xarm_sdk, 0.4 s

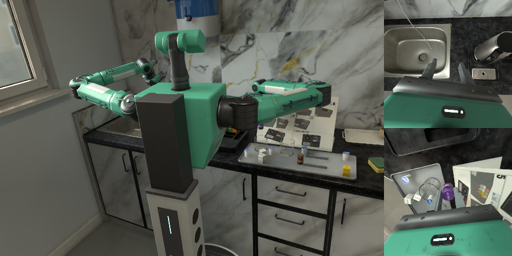R 601 -204 151, 0 -1 -100, 100 -10 0, 29. L 581 432 343, 59 -1 -81, -22 -96 -15, 56. Base. Camera -943 -517 804, 83 40 -39, 40 -91 -10
right.set_servo_cartesian([600.9, -204.1, 151.0, 180.0, 0.3, 84.5])
right.set_gripper_position(224)
left.set_servo_cartesian([580.8, 431.6, 343.4, -169.5, -34.5, -18.9])
left.set_gripper_position(436)
base.move(0.0, 0.0, 0.0)

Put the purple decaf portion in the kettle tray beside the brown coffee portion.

right.set_servo_cartesian([623.7, -102.8, 156.4, 179.8, 0.1, 84.5])
right.set_gripper_position(207)
left.set_servo_cartesian([581.3, 432.0, 344.7, -169.4, -34.5, -19.0])
base.move(0.0, -0.1, 0.0)
